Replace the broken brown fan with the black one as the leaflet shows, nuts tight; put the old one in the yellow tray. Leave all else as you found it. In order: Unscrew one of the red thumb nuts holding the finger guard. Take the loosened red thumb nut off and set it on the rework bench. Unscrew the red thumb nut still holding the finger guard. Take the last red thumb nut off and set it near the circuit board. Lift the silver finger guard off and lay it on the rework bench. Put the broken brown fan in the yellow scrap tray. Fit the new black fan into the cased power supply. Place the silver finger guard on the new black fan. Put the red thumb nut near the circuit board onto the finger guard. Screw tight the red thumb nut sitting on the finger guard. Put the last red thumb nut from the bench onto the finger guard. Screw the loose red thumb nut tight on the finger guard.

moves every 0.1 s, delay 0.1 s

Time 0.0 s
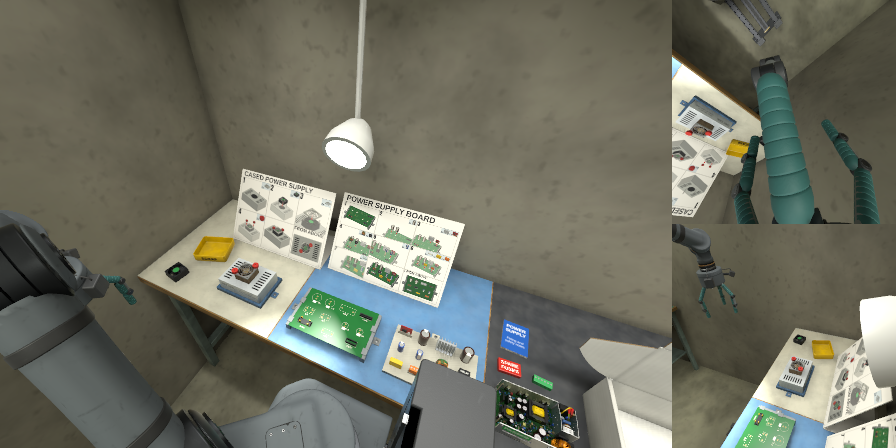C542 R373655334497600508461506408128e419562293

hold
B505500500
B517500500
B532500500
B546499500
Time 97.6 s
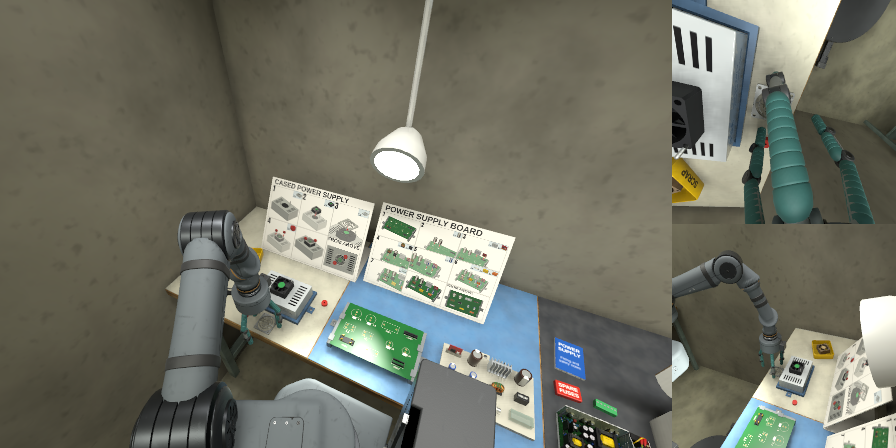C542 R441721374500600500556500417096e444595345

hold
hold
hold
hold
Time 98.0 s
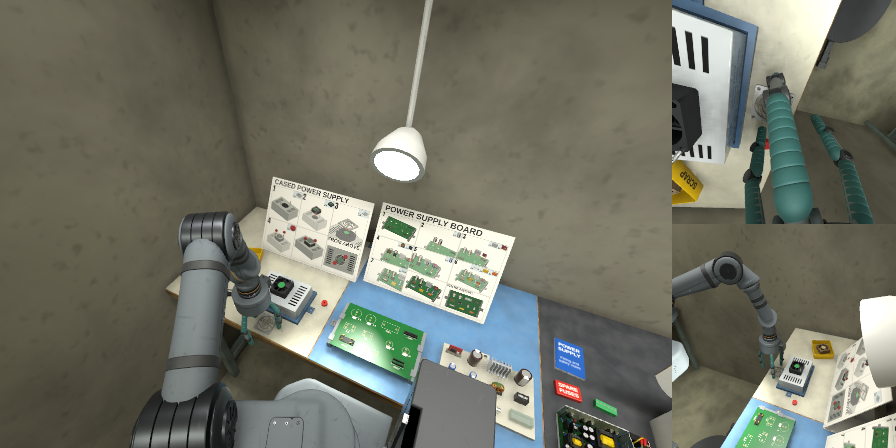C542 R441721374500600501556500417090e444596345

hold
hold
hold
hold
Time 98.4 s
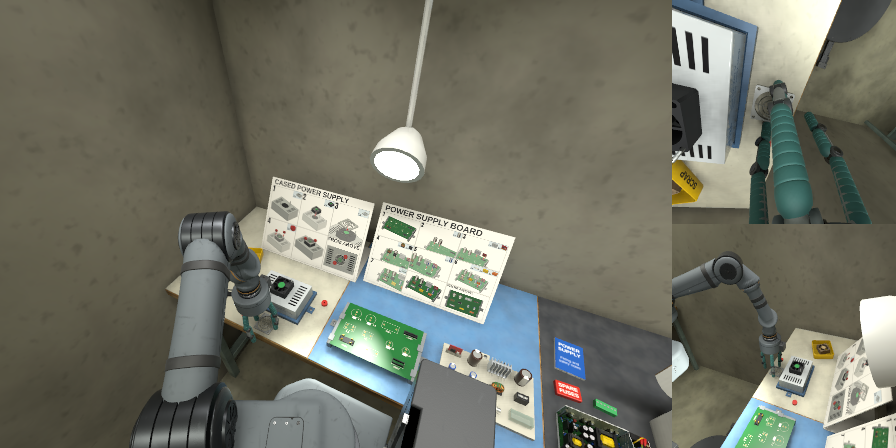C542 R441721374500600500556500417070e444596345

R500497500500500500495
R500493500
R500485500
R500477500
R500468500
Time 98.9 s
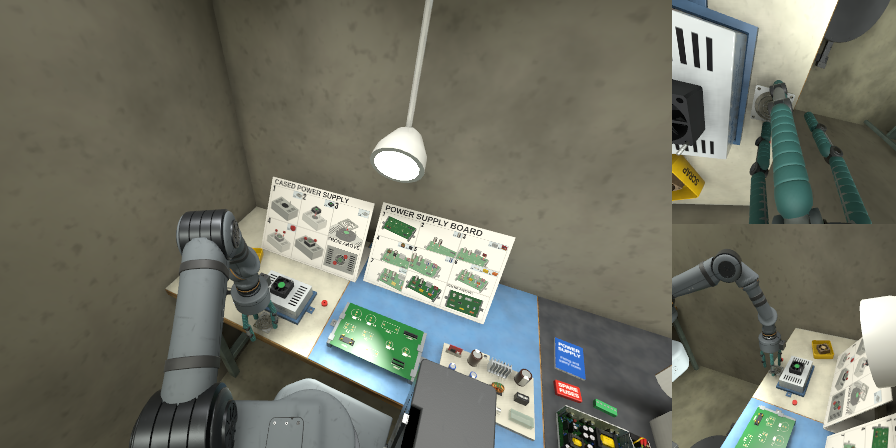C542 R441717374500600501556501417070e444591342

R501462501
R503461505499500500500
R505464509
R508471517
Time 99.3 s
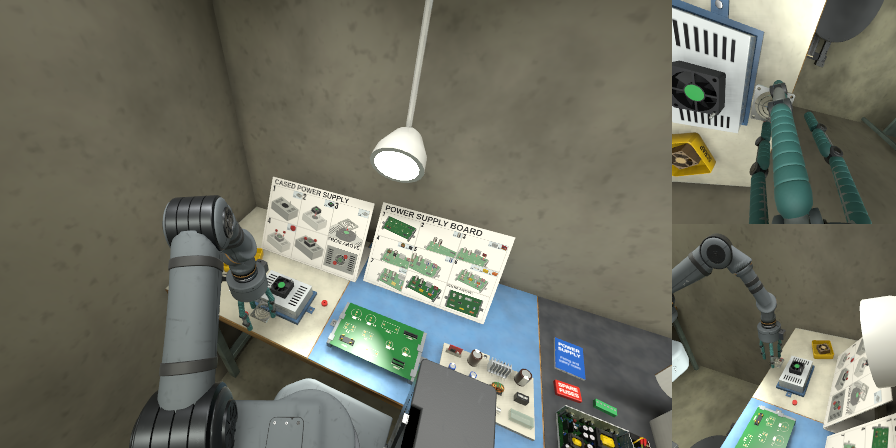C541 R442703375500600501556501417070e445582339

R511479526
R515489533
R517498537
R516503534
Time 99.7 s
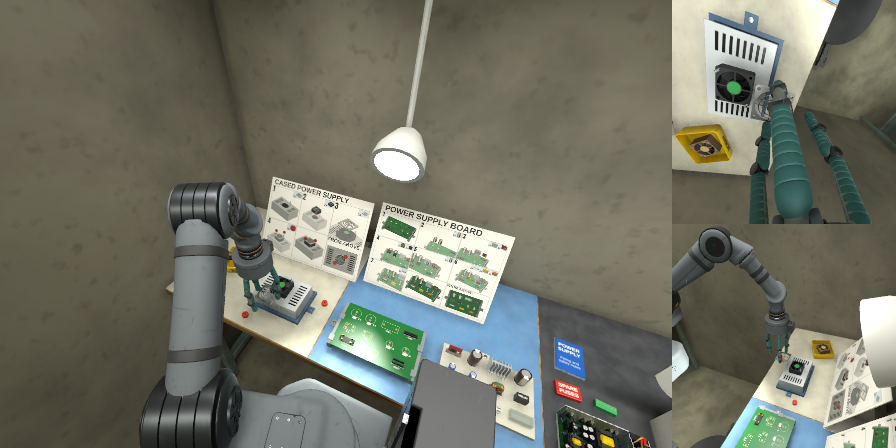C542 R447693387500600500556499417070e449580345

R513505528
R509505519
R505505511
R502504505
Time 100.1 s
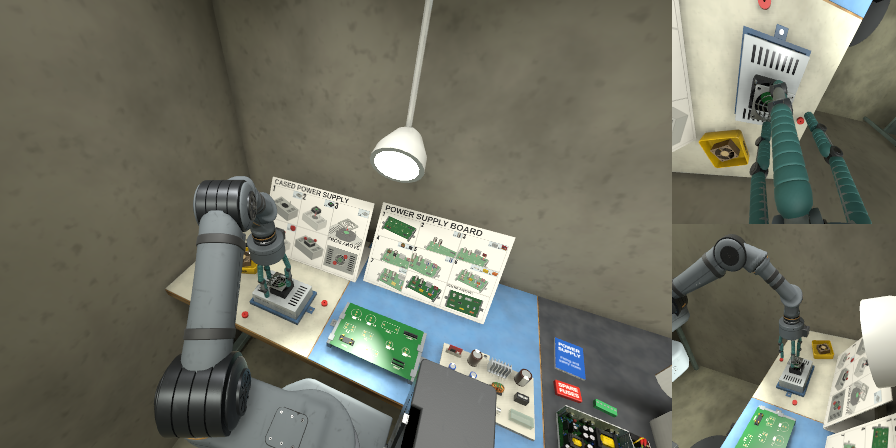C542 R452695397500600500556500417070e452584352

R500503501
hold
hold
R500500500
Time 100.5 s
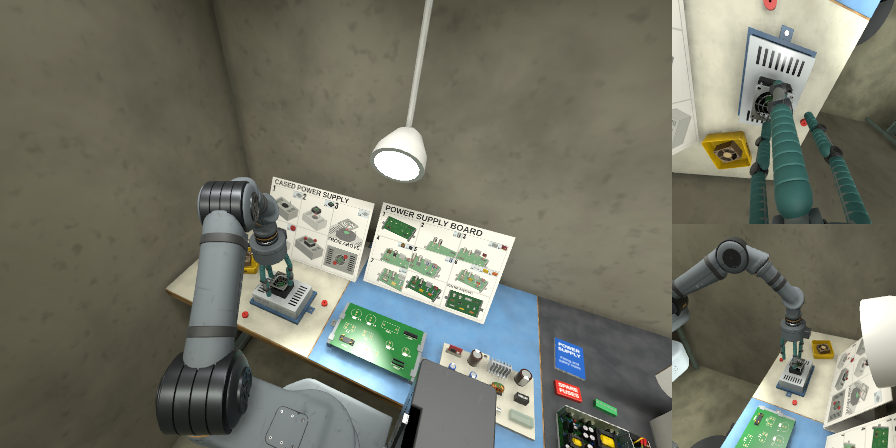C542 R453696398500600500556500417070e453584353

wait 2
R500502500
R500504499
R500504500
R499504500
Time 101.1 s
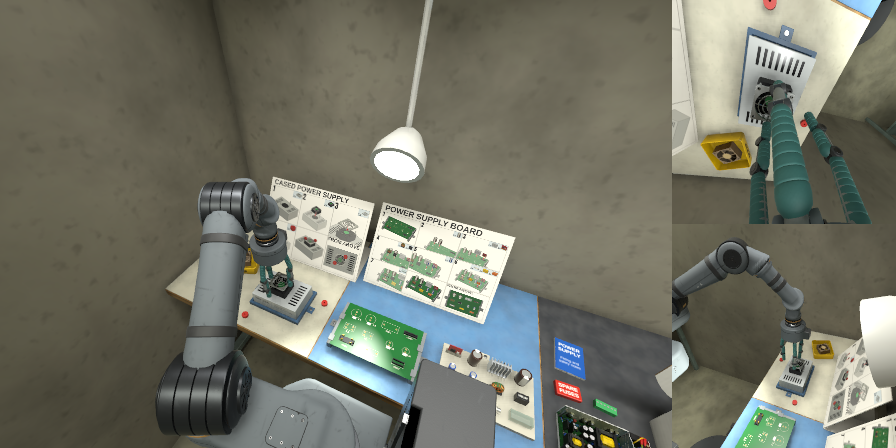C542 R453697398500600500556500417070e452585353

R499504500
R500505500501500500500
R500506500
R500507500
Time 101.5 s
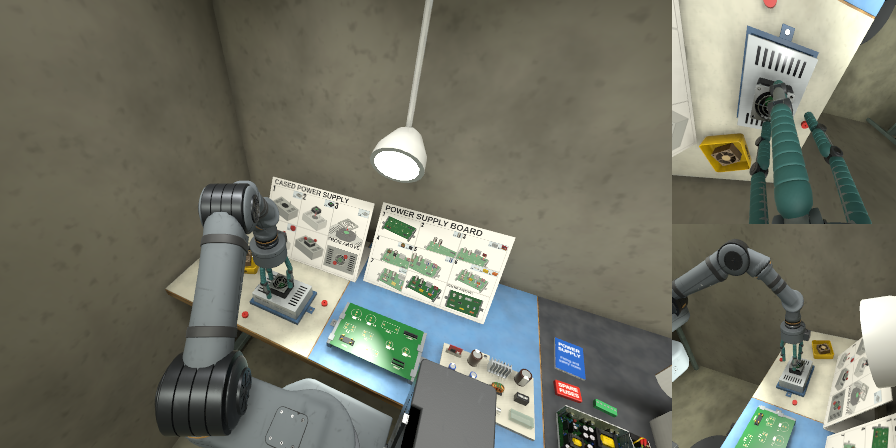C542 R452699398500600501556501417070e452586353

R500506500
R501504500
R501502500
hold
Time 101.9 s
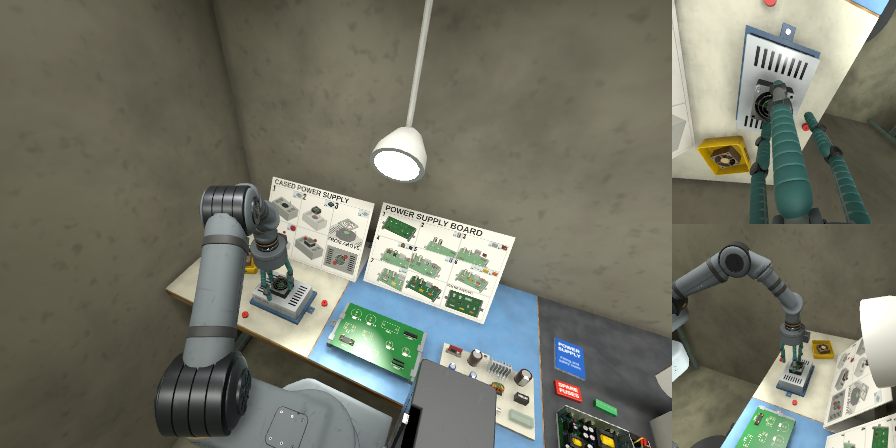C542 R453701398500600501556501417070e452588354

R500501500
hold
R500501500500500500510
R500501500500500500506
hold
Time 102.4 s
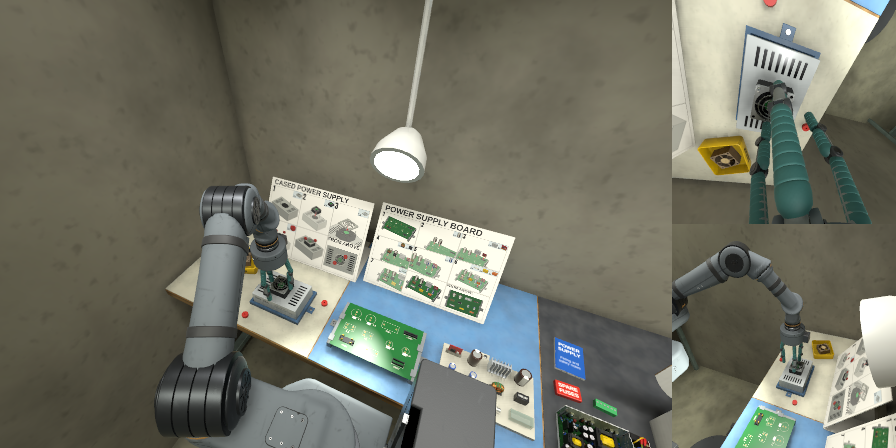C542 R452702398500600501556501417075e452588354

hold
R500499500
R500496500500497500500
R500491500500492500500
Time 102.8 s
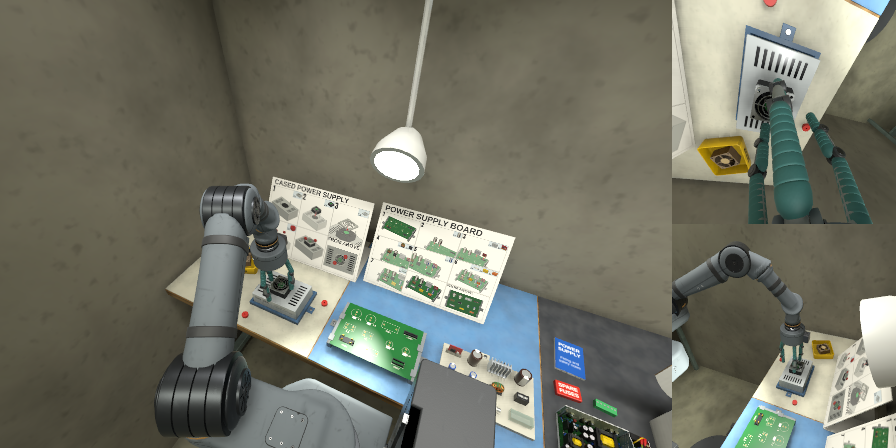C542 R452701398500600501557501418076e452588354

R503484500499485500500
R507478499499479500468
R516479499500473500500
R526485500500470500500
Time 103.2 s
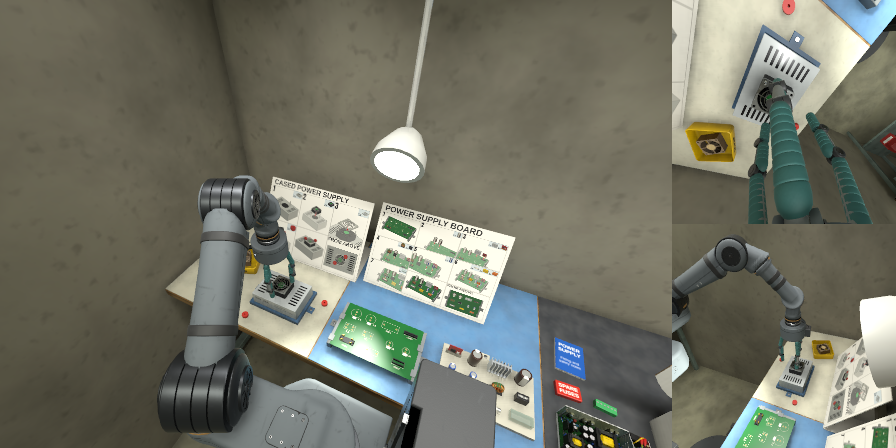C542 R455694398500600501576500435076e453583352

R538495499499468500500
R546504499499468500500
R550509499500468500500e531503506
R549511499500468500500e531507507
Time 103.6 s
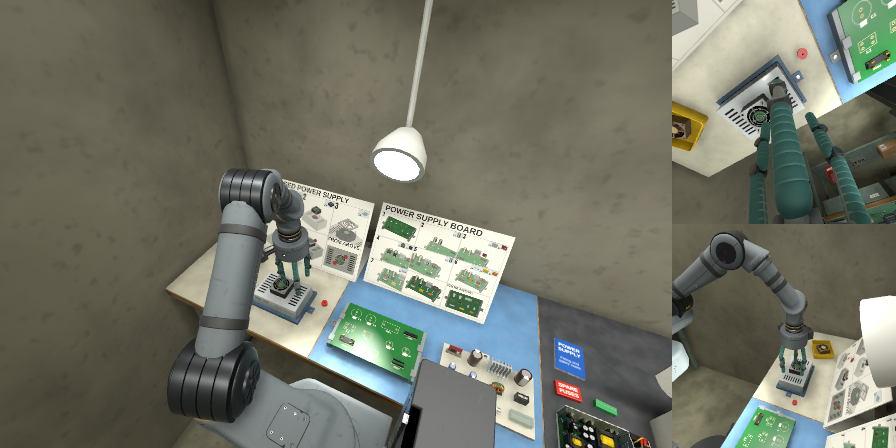C542 R474693397499600500599501483067e466579354

R543516499500468500500
R534522500500468499500
R523530500500469499500
R512534500500472500500
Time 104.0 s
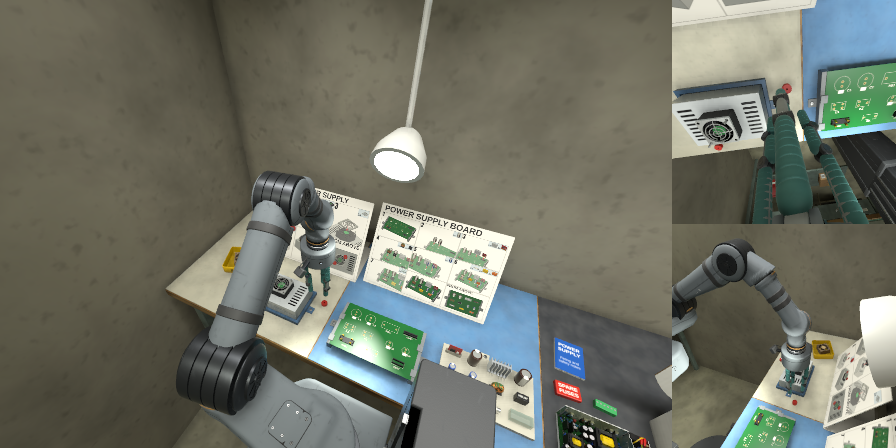C542 R489703397499600500595501530044e477585359

R504532500500478500500
R501525500501485499500
R500515500501492499500
R500507499
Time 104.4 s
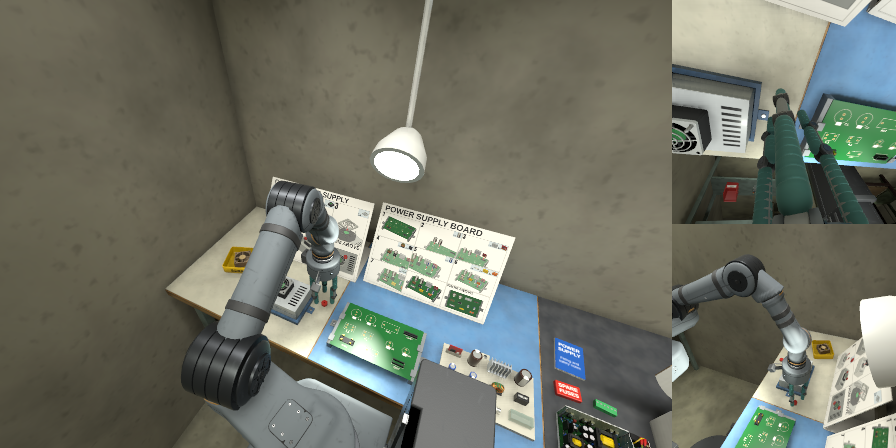C542 R491714397500600500585500552044e479593363

R500502500
R500501500500500500500
hold
hold
R500504499
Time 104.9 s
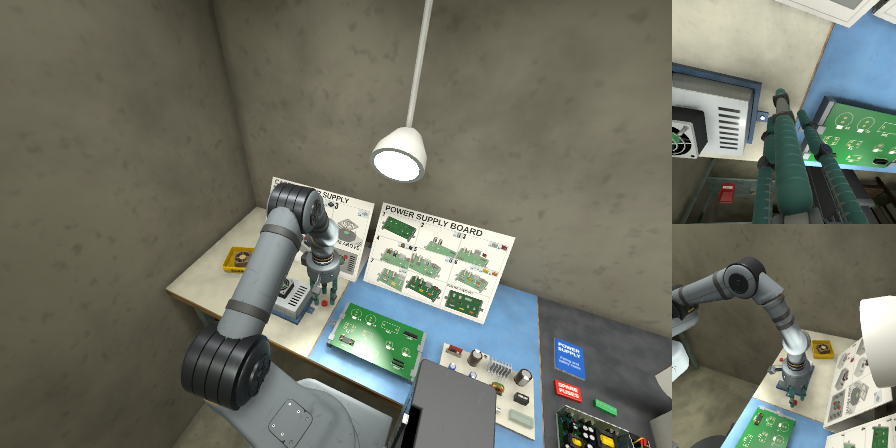C542 R491715397500600500585500552044e479593363

R499509499
R499512499
R500511500500500500469
R500507500
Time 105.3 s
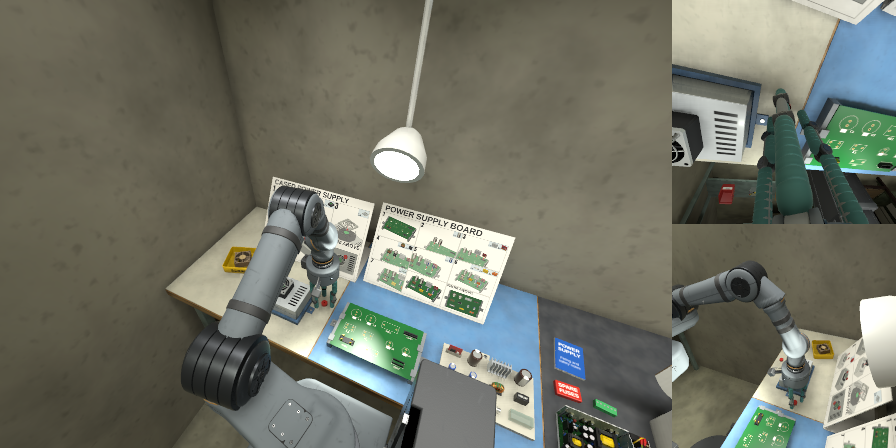C542 R491719397500600500585500552043e480597365

R500503501
hold
R500501500
hold
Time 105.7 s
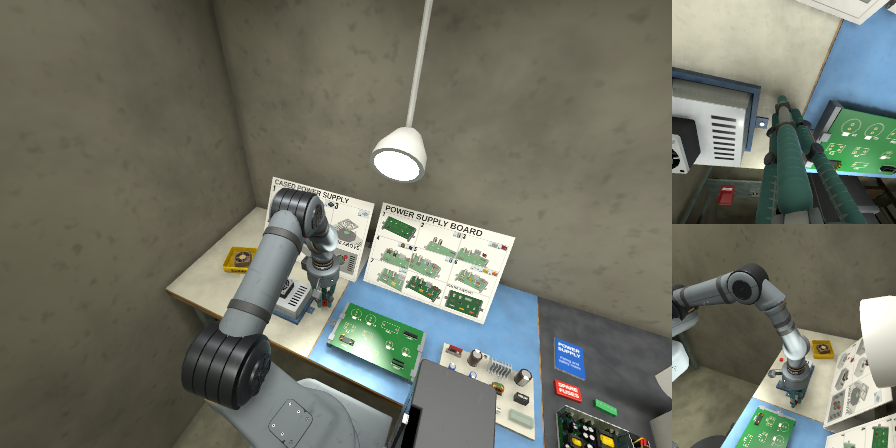C542 R491720397500600500585500552022e480597365

hold
R500497499500495500500
R500492499500489500490
R500484500500479500500
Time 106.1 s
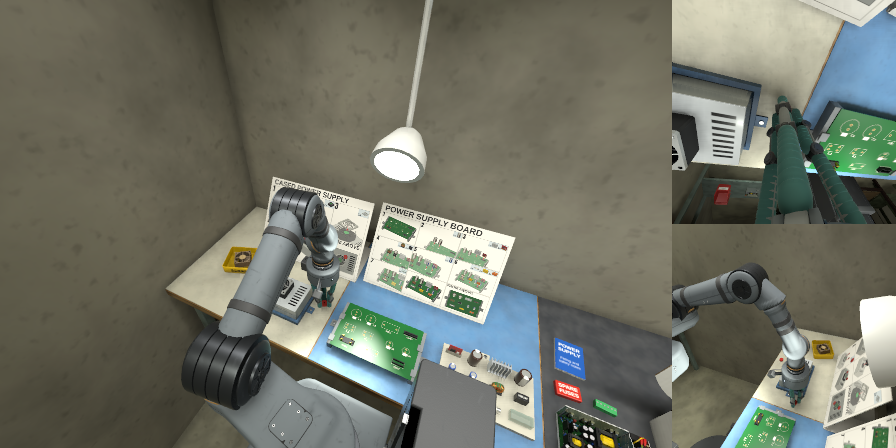C542 R491718397500600500581500559021e480596364

R500476501500470500500
R497468501500460500500
R493464502499452500500
R484466505499447500500
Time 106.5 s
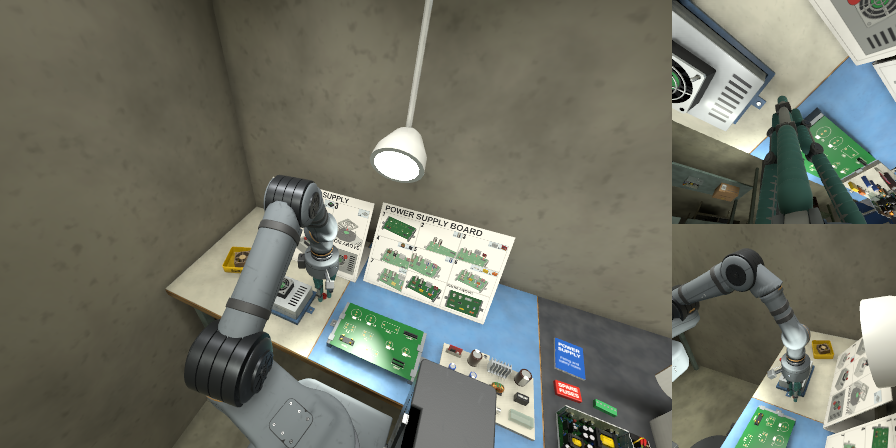C542 R489705397500600501536500593021e478585362

R476470508500445500500
R467477511500444500500
R461484513500445500500
R461491513500450500500
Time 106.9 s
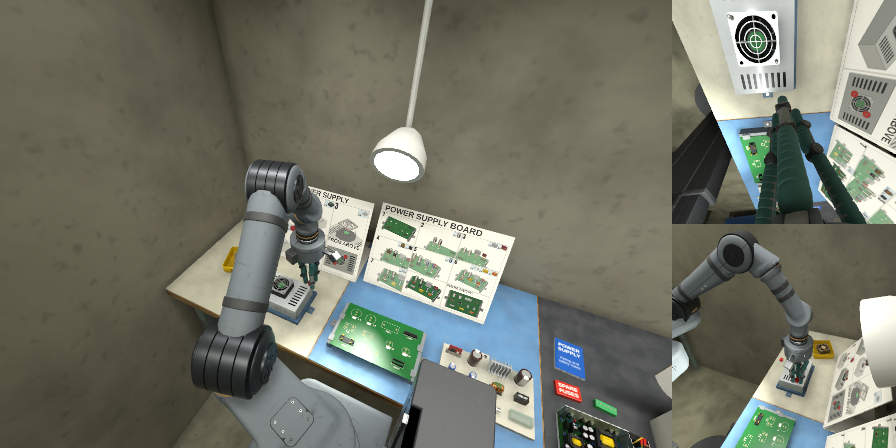C541 R476695402500600500455500589021e469578361

R466495512500457500500
R474499509500468500500
R482501506500477501500
R491502503501487501500
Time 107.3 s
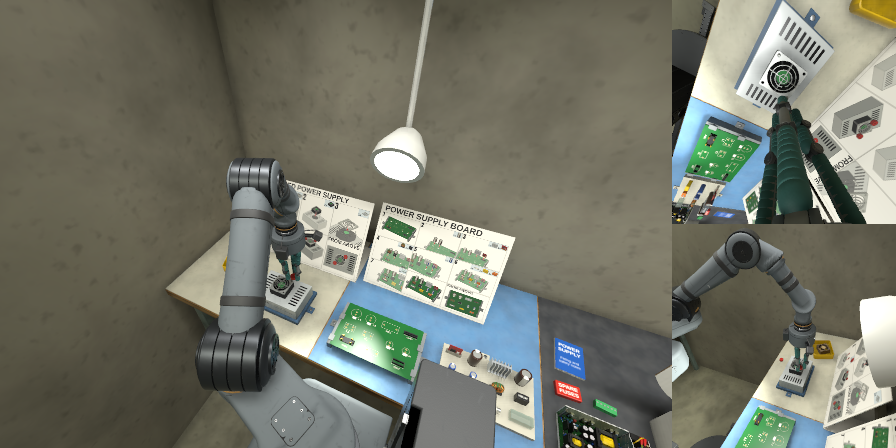C542 R465694405500600499419501559021e464579363

R497502501501495500500
R500501500500499500500e498503497
hold
R500500500500500500500
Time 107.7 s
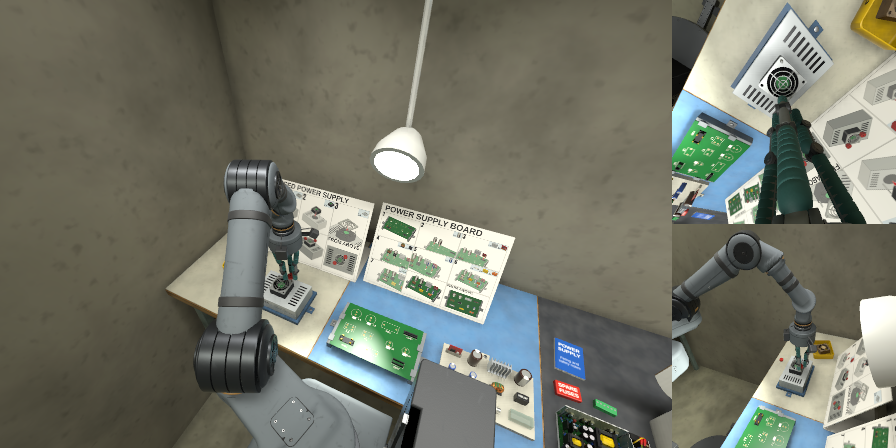C542 R463694406500600500415500552021e462580363

hold
hold
R500502500
R500505501
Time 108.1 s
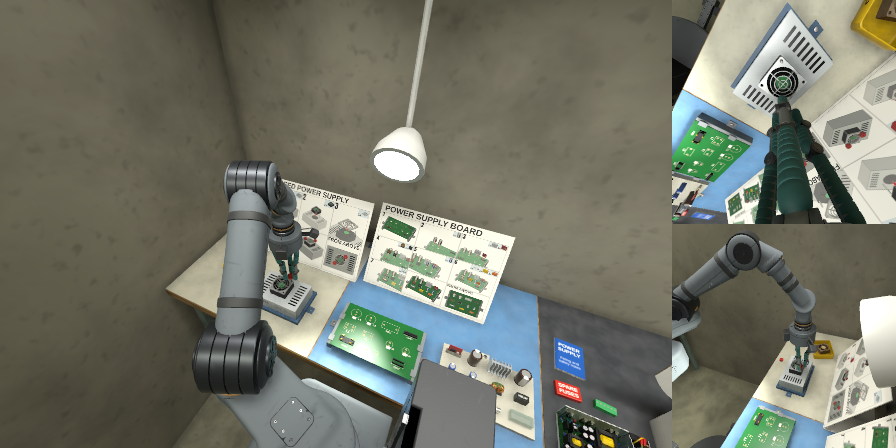C542 R463694406500600500414500552021e462580363

R500505501
R501505501
R501505500
R500505500
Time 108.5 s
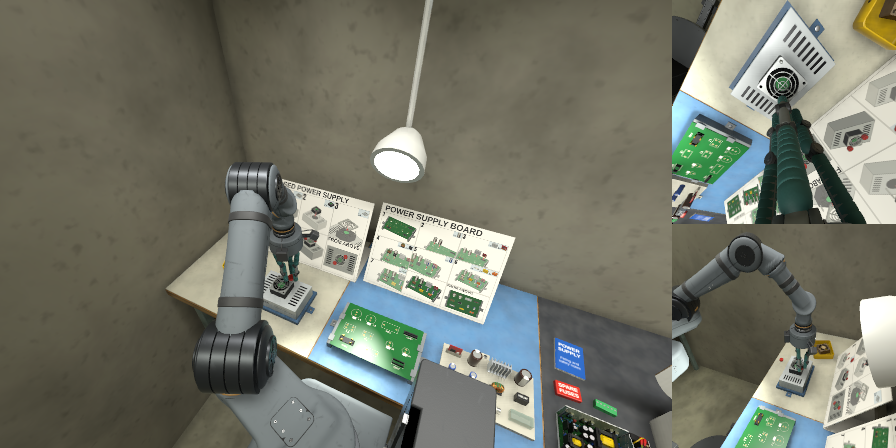C542 R463697406500600500414500552021e462581364

R500505500
R500504500499504500500
R500502500499523500500
R500501500500544500500
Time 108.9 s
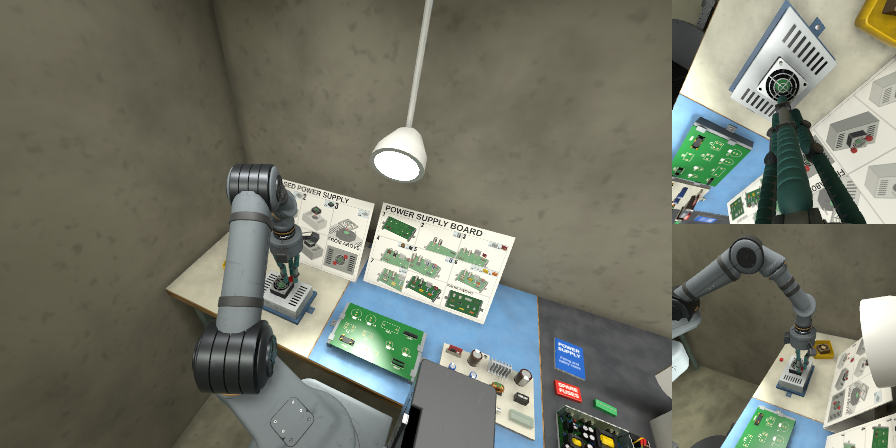C541 R463698406500600499423500563021e462583365

R500501500500554500500
R500501500500556500500
R500501500500556499500
R500501500500556500500
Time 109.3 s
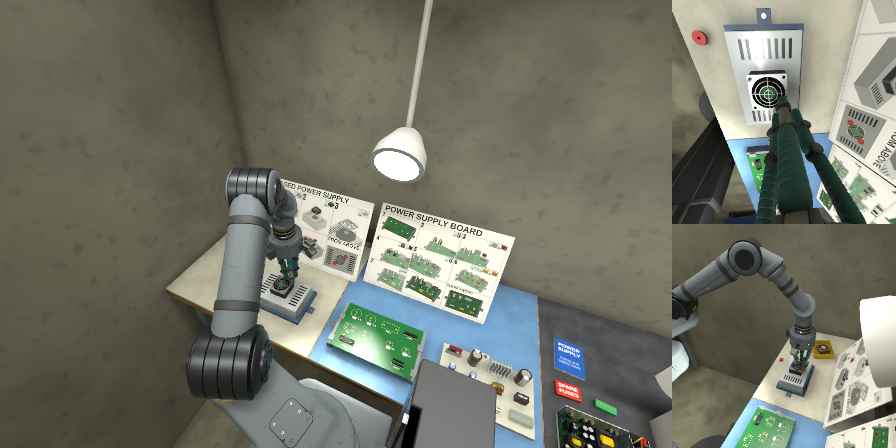C541 R463698406500600500494500600021e461584363

R500501500500556500500
R500501500500556500500
R500501500500556500500
R500501500500556500500
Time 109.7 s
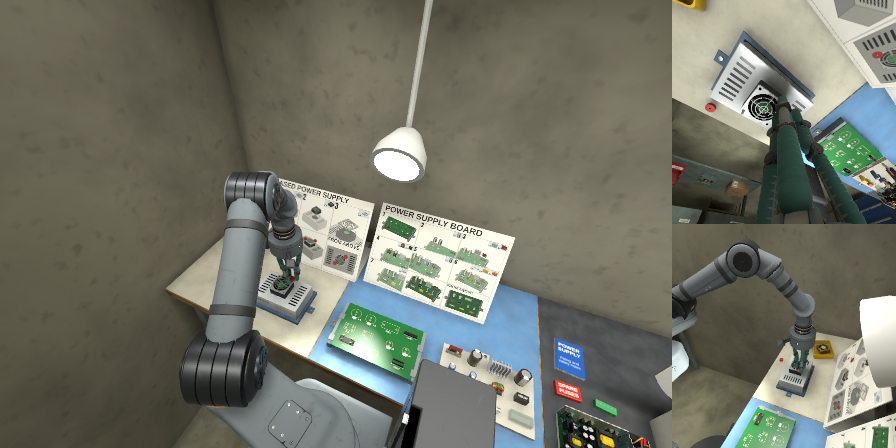C542 R463698406500600500570500571021e461586362

R500501500500556500500e498508496
R500501500500556499500
R500501500500556499500
R500501500500556500500
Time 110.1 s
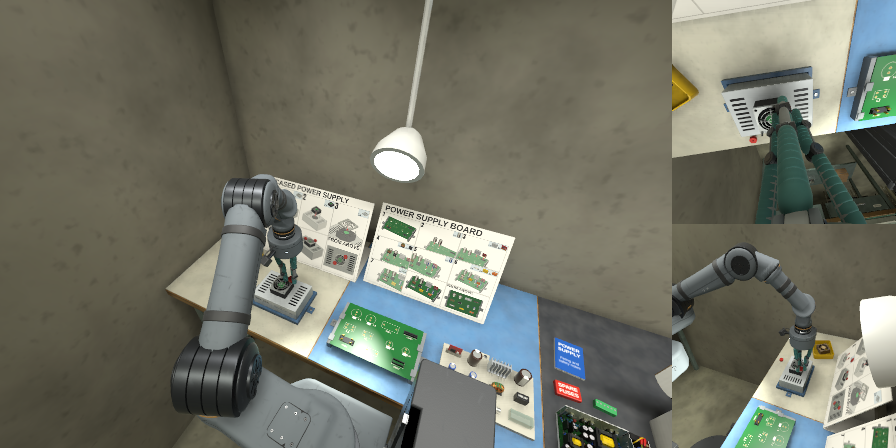C541 R463698406500600500600500496021e460588360

R500501500500556500500
R500501500500556500500
R500501500500556500500
R500501500500556500500
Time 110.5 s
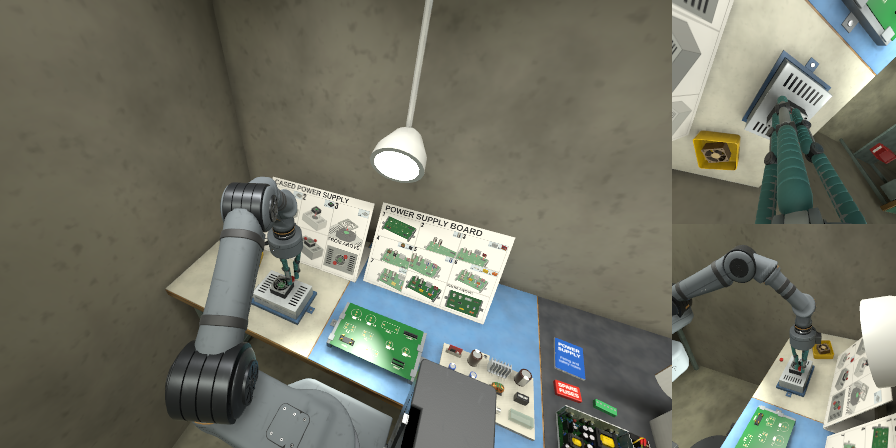C542 R463698406500600500571500430021e459589359

R500501500500556500500
R500501500500556500500e499508497
R500501500500556500500
R500501500500556500500
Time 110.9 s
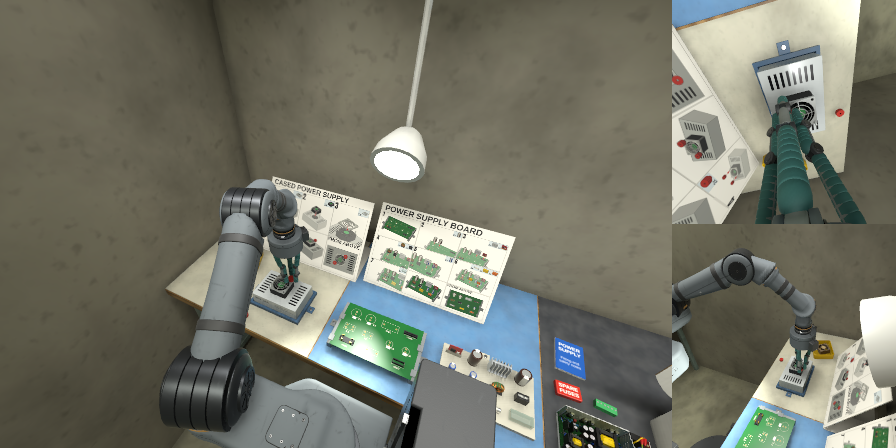C542 R463697406500600500485500401021e459591357

R500501500500556500500
R500501500500556500500
R500501500500556500500
R500501500500556500500
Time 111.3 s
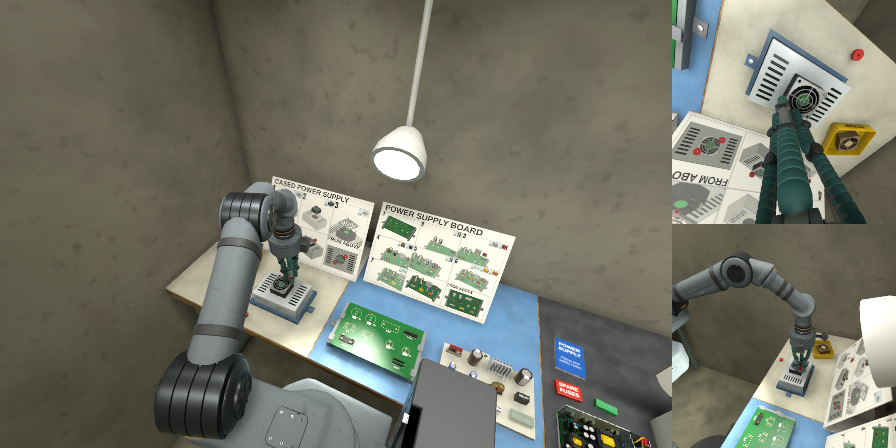C542 R463698406500600500417500445021e459593356

R500501500500556500500
R500501500500552500500e499508497
R500501500500532500500
R500501500500512500500
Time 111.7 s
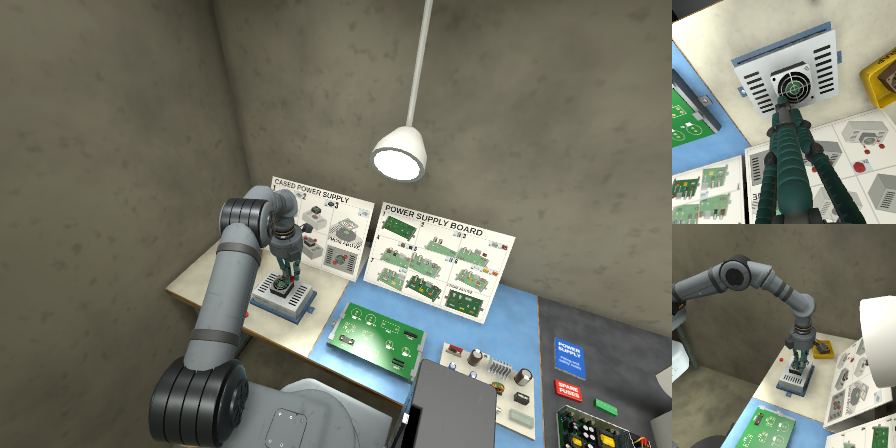C541 R463698406500600500401500511021e458596354

hold
hold
R500501500500497500510
R500501500500492500509
